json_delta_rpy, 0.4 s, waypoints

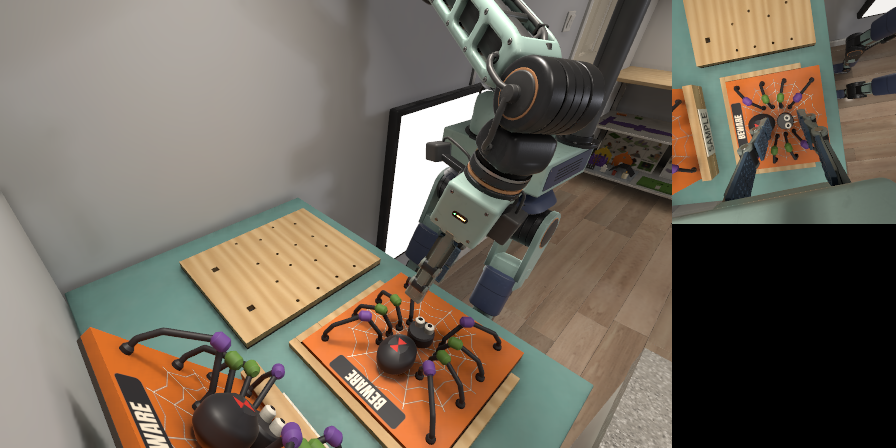R 505 213 128, 4 -25 -97, -98 -19 1, 48. Camera 848 439 486, -50 -66 -57, -80 60 2

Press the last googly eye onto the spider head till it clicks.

{"arm": {"position": {"x": 4.5, "y": -1.0, "z": 31.4}, "rotation": {"roll": -16.7, "pitch": -3.3, "yaw": 19.0}, "grip": 0.79}}
